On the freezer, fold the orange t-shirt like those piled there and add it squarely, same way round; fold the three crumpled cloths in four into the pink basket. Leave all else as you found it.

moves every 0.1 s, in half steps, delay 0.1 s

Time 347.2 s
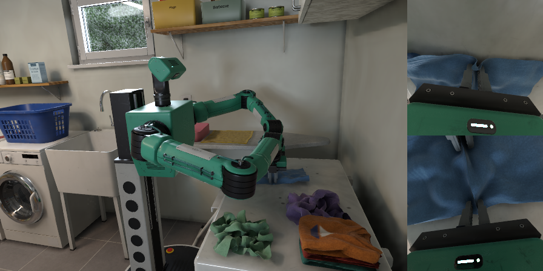C515 R568636536507596528597500476012e519586440 L575636564496598482597500476012e559560663

hold
hold
hold
R497502500500500500495 L499504501500500500495
hold
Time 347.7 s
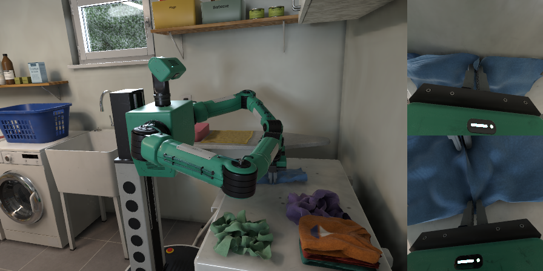C515 R568636536507596526597500476002e519586441 L575636564496598481597499476002e559560663

hold
hold
hold
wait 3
L497502500501500501511
L497502500501500501524
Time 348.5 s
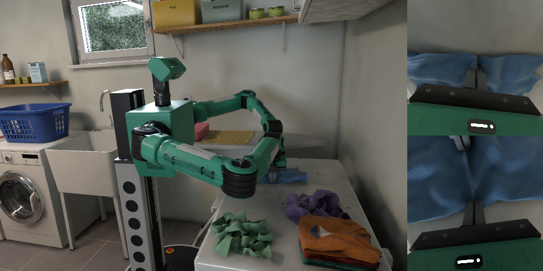C515 R568636536507596526597499476002e519586441 L575636564496598481597499476002e559560664

L500502500500500500500
L500502500500500500513
hold
L497502500500500500513
hold
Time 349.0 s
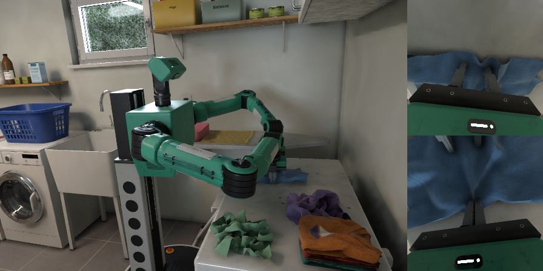C515 R568636536507596526597499476002e519586441 L575636564496598481597500476039e559560663

L499498501
L499482501
L497464494
L492464469493500501500
L486480446486500503503e511500475
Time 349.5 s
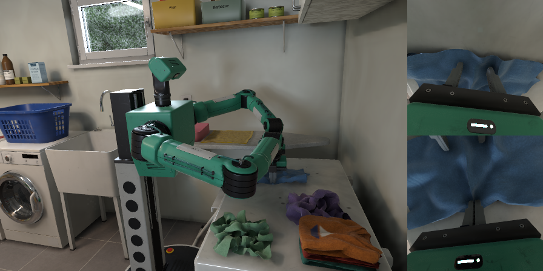C515 R568636536507596526597500476002e519585441 L575633564496598481597500476052e559559664

L487504456489500503500
L494520483
L497530500
L499528501
L497518500500500500497
